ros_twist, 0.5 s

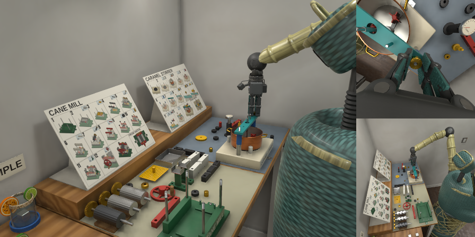R 638 -312 174, -1 0 -100, 76 -65 -1, 24. Base. Camera -284 712 632, 79 -51 -34, -55 -83 -3

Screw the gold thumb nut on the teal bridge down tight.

twist: {linear: {x: 0.001, y: -0.002, z: 0.001}, angular: {x: 0.00, y: 0.00, z: 0.26}}
gripper: {position: 0.037}
cmd_vel: {linear: {x: 0.000, y: 0.000}, angular: {z: 0.000}}
